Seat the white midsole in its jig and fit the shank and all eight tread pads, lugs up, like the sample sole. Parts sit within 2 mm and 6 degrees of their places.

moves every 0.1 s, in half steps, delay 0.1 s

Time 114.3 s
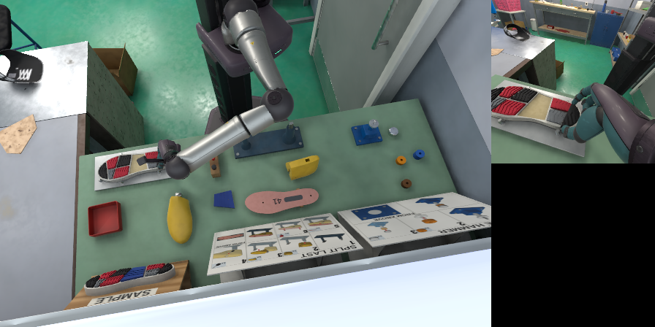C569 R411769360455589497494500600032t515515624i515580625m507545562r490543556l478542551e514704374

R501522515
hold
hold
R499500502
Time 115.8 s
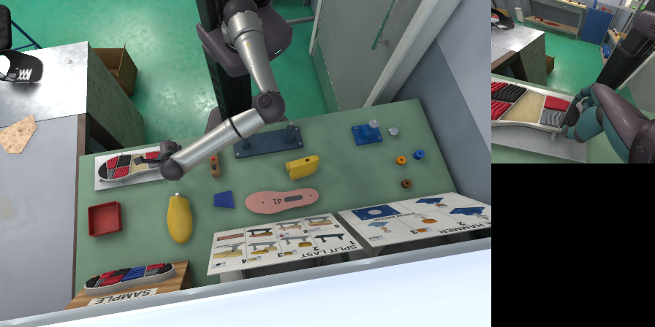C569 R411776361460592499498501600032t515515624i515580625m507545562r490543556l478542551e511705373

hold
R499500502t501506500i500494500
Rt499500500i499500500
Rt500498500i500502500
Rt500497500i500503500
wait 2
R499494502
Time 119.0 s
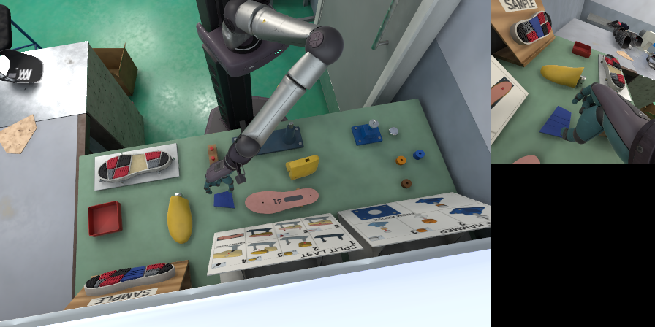C569 R469773327503595468400500490037t515511624i515582626m507544574r490540566l479539560e546673398

R502524501
hold
hold
hold
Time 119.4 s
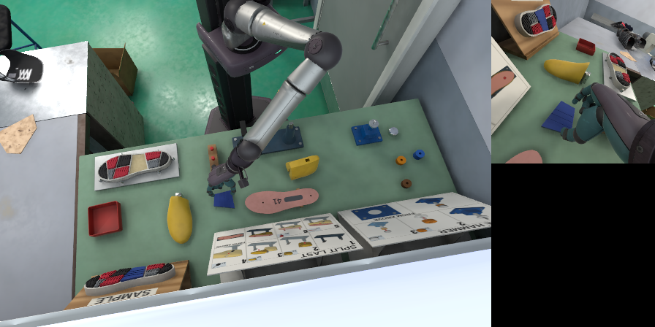C569 R469776327503595469401500489037t515511624i515582626m507544574r490540566l479539560e546675397

hold
hold
R497498501
R496498500
hold
R498500499500498500500
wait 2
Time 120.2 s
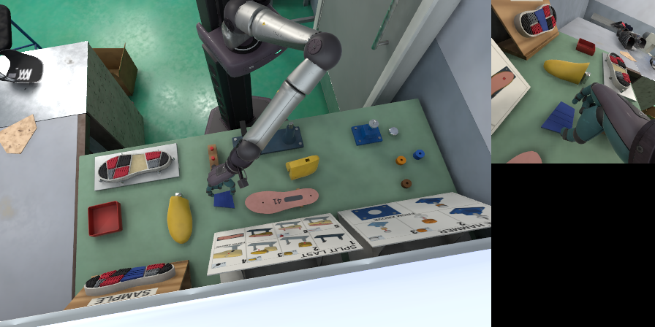C569 R469776327503595469401500489037t515511624i515582626m507544574r490540566l479539560e546675397

hold
R498502499t500488500i500512500
R498508495t500485500i500515500
R497522490
R499534487
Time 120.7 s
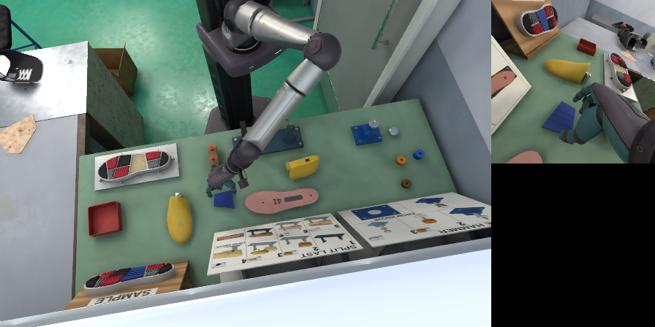C569 R469777326503595469401500489055t515500625i515595626m507544574r490540566l479539560e546677396

R500536487
R499532491i500501500
R500520496
hold
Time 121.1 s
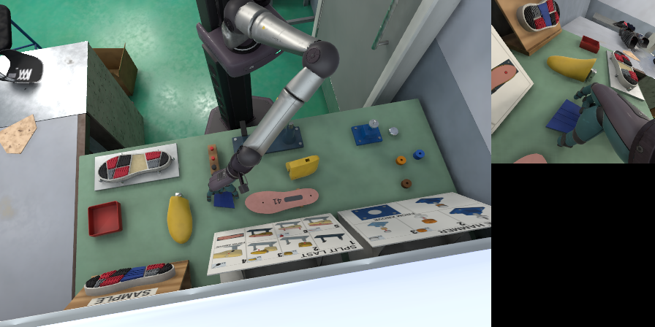C569 R469783324503595469401500489060t515496624i515598626m507544574r490540566l479539560e545682394

R500502500
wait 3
Rt500506500i500495500
Rt500512500i500489500
Ri500489500
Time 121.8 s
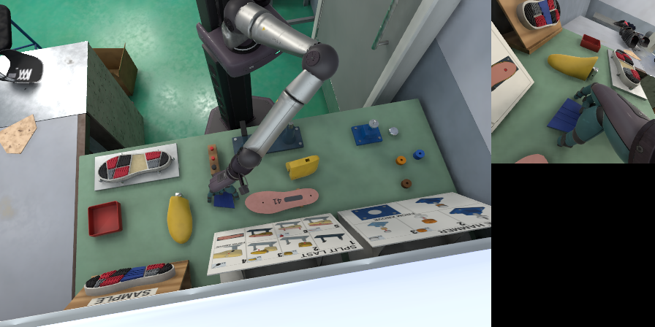C569 R469784323503595469401500489056t515499625i515595626m507544574r490540566l479539560e545682394

Rt500506500i500494500
Rt500503500r500500499l500500499
Rt500507500i500493500m500500497r500500497l501500498
R497496501t500511500i500490500l501500497
R497478501m500500497r500500497
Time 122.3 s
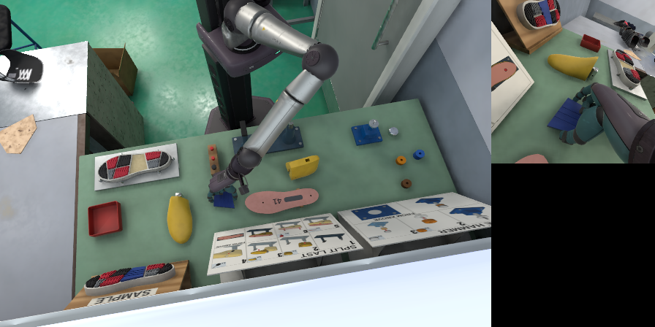C569 R469784323503595469401500489045t515506624i515588626m507544572r490540565l479539558e545682394

R495456502498502499500t501513500i501488500m500500497r500500497l501500497
R481428510492510499500m500500497r500500497
R462414522484522498500m500500497r500500497l501501498
R435422536475534499500m500500497r500500497l500500498
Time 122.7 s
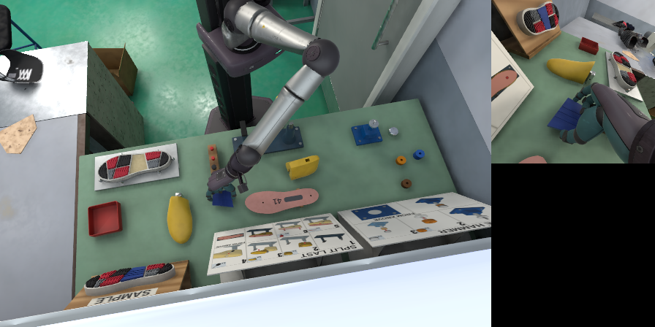C569 R467776324502594467400500492044t515507625i515588626m507544568r490540561l479539555e546676396

R417442546468544501500
R402462551466552505500m500500497r500501497l500500498
R395472553467558507500
R389476552478562507500
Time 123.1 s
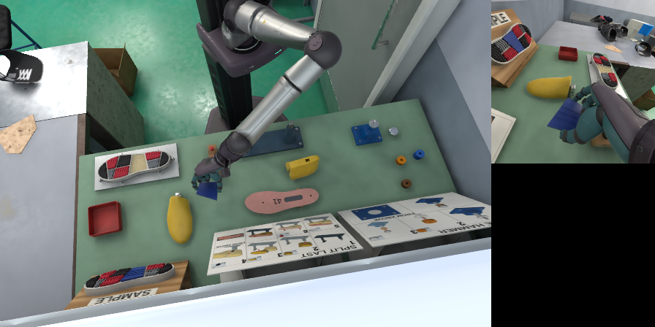C569 R453766331491587451402500518044t515507625i515588626m507544565r491540558l479539553e547679397

R384480553490564505500m500501498r499501499l500501499
R378486553497566503500
R375494554499568502500
R373504553500568500500r500501499l500501499
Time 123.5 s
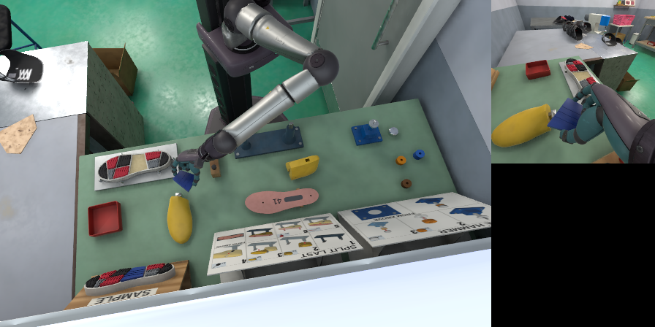C569 R432762339470583453416500554044t515507625i515588626m507545563r490541557l479540552e544693390

R375510554501568498500
R377512550505566491500
R380512547510564485500r500502499l500501500
R383510544514560475500
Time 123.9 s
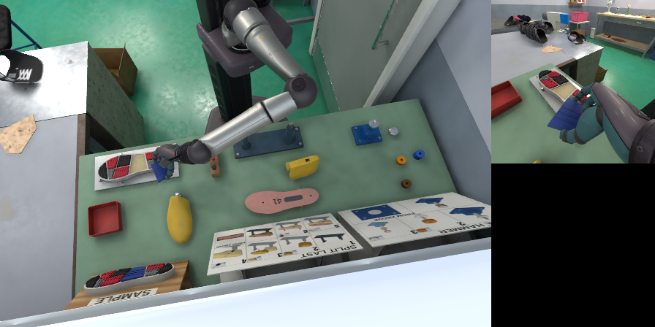C569 R410764348456584469444500583044t515507625i515588626m507545563r490542556l478541551e525701378

R388510542515554471500
R402514538511548470500
R422522533509538471500
R449528522505526481500
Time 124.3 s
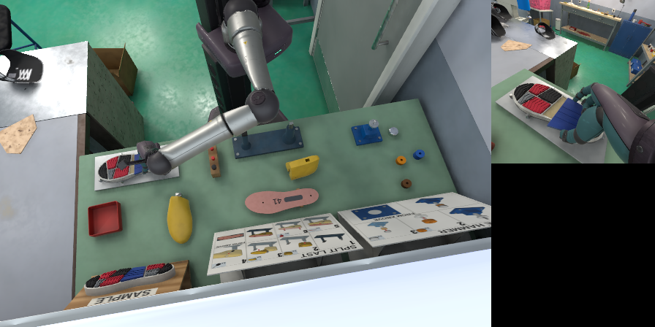C569 R392767356464593490473500596044t515507625i515588626m507545563r490543556l478542551e496700370

R474530512
R492522505500504496500
hold
hold
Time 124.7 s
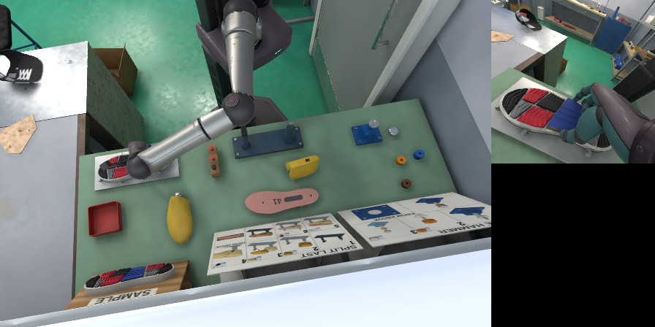C569 R387772358469595495481500598044t515507625i515588626m507545563r490543556l478542551e488702370

hold
hold
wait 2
R503498503
hold
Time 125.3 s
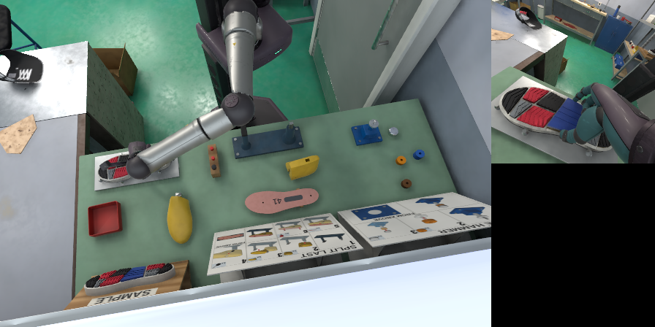C569 R387772358470595494481500598044t515507625i515588626m507545563r490543556l478542551e488702370

hold
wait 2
R499506502501500498500
R499514502501500496500
R499516502e491514501
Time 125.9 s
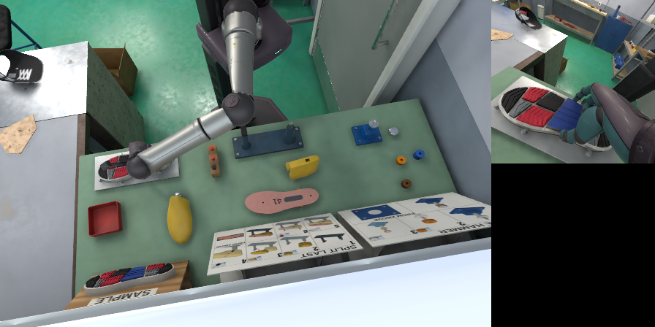C569 R387773358470595494481500598044t515507625i515588626m507545563r490543556l478542551e488702370

R499514502e494516500
R499510502
R501508503
hold
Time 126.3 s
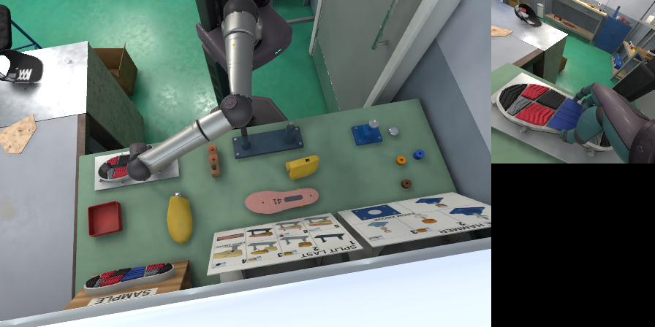C569 R387775358471596495481499598044t515507625i515588626m507545563r490543556l478542551e487704370

R501502503
hold
hold
Rt500506500i500494500
Rt499500500i500499500
Rt500498500i500502500
Rt500497500i500503500
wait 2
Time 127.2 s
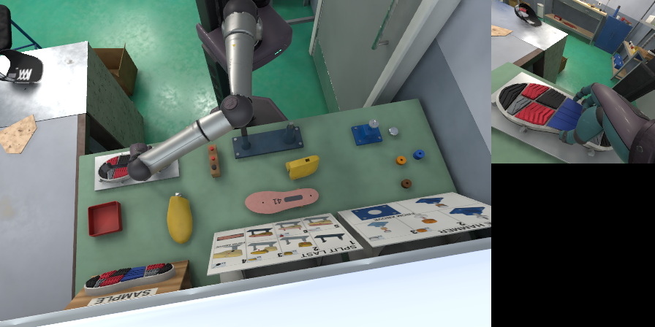C569 R387776358471596495481500598049t515504625i515591625m507545563r490543556l478542551e487705370

R499494504
R499486504
R501474503
R501458503t500499500m500499504r500499502l500499501
R503450510497494507500m500499506r500498506l501498505
